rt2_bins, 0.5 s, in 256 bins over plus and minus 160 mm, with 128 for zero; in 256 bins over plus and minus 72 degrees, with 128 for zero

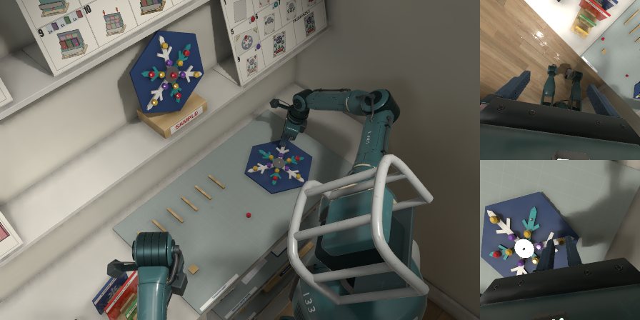R 310 -675 56, 27 1 -96, 4 -100 0, 21. L 401 115 388, 0 0 -100, 0 -100 0, 110. Base. Camera 139 481 1354, 18 -61 -77, -96 -27 -1

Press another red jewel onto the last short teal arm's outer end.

0 139 199 132 128 128 128 180 128 128 128 128 128 128 0 128 128 128
